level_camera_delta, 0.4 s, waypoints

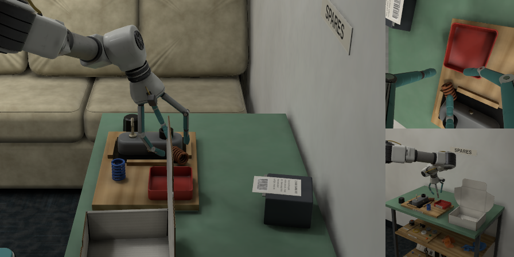R -44 740 1435, 37 93 9, -90 33 28, 63, tips 0 -38 199, 33 19 199, -33 19 200. Base. Camera 862, 0 44 90, 100 -1 0

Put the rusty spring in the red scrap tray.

R512502533514543534501t500500500i500500500m500500500 B500500500
